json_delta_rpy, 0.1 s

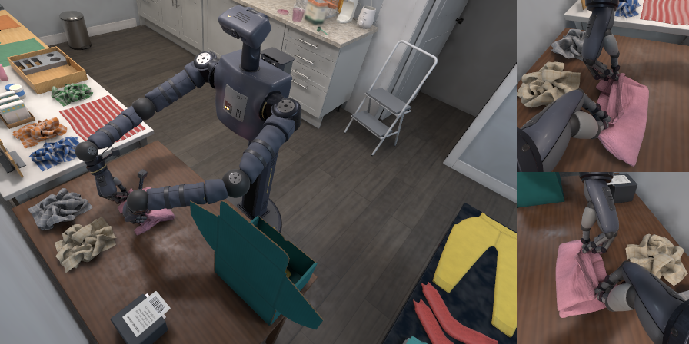R 593 -103 68, -54 2 -84, 54 78 -32, 0, tips 13 45 123, 22 53 126, 4 58 124, -12 50 122, -28 51 110. L 584 20 69, -53 -5 -85, -58 75 32, 0, tips 13 -44 124, 22 -52 126, 5 -57 124, -13 -48 122, -27 -49 110. Base. Camera 877 757 1057, -56 -43 -71, -69 72 11

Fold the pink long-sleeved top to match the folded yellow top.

{"right": {"position": {"x": 4.9, "y": 0.2, "z": -6.5}, "rotation": {"roll": 0.4, "pitch": 0.6, "yaw": 0.0}}, "left": {"position": {"x": 3.7, "y": -0.1, "z": -6.8}, "rotation": {"roll": 0.1, "pitch": 1.1, "yaw": 0.0}}}
